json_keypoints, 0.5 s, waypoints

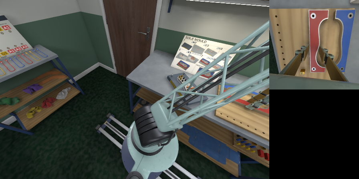R -468 -569 55, 0 0 -100, -14 -99 0, 49. Base. Camera 23 147 595, 36 -52 -77, -83 -56 0
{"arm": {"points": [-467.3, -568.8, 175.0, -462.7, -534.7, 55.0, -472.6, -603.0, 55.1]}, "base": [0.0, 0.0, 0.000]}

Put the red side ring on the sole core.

{"arm": {"points": [-462.6, -568.3, 189.6, -458.8, -540.6, 69.7, -466.4, -595.4, 69.5]}, "base": [-0.3, 0.0, 0.000]}
